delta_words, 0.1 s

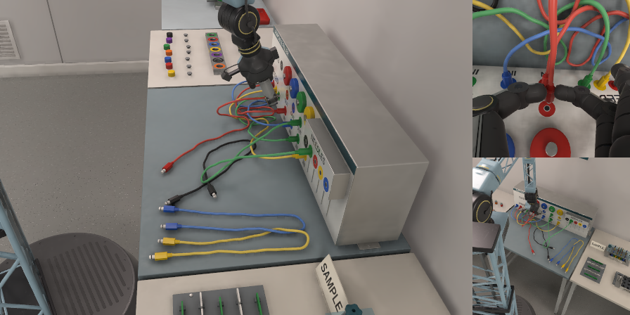R 117 615 1081, 36 91 20, -25 -11 96, 9, tips 0 -18 158, 30 94 177, 0 14 161, -30 94 177. Camera 1566, 2 62 79, 100 -3 0

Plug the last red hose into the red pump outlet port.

R right 15 up 1 away 1 tipaway 0 close 9t500513492i500500500m500482490r500499500
